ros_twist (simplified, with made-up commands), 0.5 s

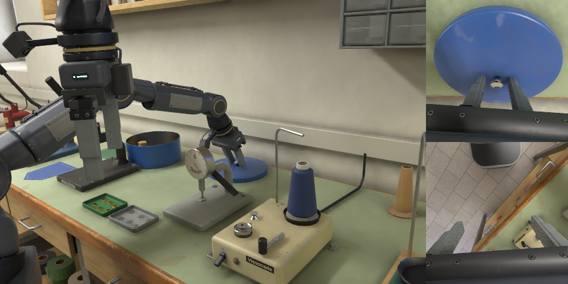R 370 -12 1161, 0 0 -100, 0 100 0, 110. L 615 644 896, 33 26 -91, -62 78 0, 38. Camera 492 -478 1307, 4 96 -29, 100 -6 -5

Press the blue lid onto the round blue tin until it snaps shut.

right_twist: {linear: {x: 0.000, y: 0.000, z: 0.000}, angular: {x: 0.00, y: 0.00, z: 0.00}}
right_gripper: {position: 0.110}
left_twist: {linear: {x: 0.003, y: 0.002, z: -0.003}, angular: {x: 0.00, y: 0.00, z: 0.00}}
left_gripper: {position: 0.000}
